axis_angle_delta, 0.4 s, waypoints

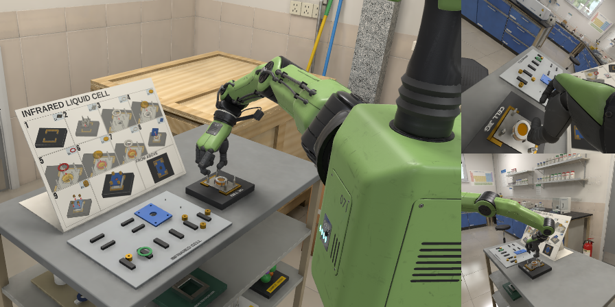R 217 -664 70, 0 5 -100, 67 74 3, 20, tips 17 23 106, 17 71 108, 6 43 74, -10 40 66. Base. Camera 320 457 658, -12 -90 -42, -99 10 7

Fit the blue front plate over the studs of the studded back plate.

position: 12.9 9.7 -0.9; rotation: 0.72 0.64 -0.25 6.6; gripper: 2.0; thumb: 0.0 -0.1 0.0; index: 0.0 0.0 0.0; middle: 0.0 0.0 0.0; ring: 0.0 0.0 -0.1
base: 0.0 0.0 0.0
